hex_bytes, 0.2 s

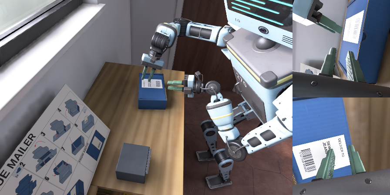R 25 610 778, -29 92 -26, -95 -30 -2, 28. L 149 607 721, -94 20 28, 20 98 -6, 22. Base. Camera 719, 3 70 72, 100 -4 0

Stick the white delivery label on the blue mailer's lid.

8126E27AC9B4803874BFC63C7716E3800800800B9C800800800
